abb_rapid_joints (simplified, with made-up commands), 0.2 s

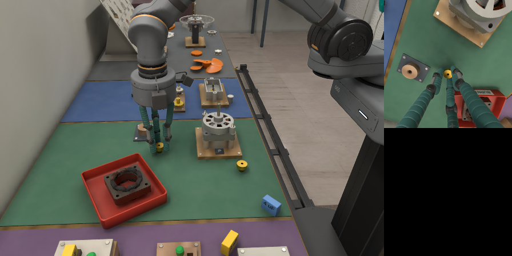R joints -7 2 45 91 -14 52 -82, 631 48 24, 0 0 -100, -96 29 0, 24. Torso joints 703. Base. Camera 569 663 489, -3 -83 -56, -100 4 -1
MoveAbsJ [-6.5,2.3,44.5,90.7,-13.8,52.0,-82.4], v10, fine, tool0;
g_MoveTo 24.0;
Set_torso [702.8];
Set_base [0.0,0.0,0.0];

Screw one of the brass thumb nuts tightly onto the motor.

g_MoveTo 17.6;
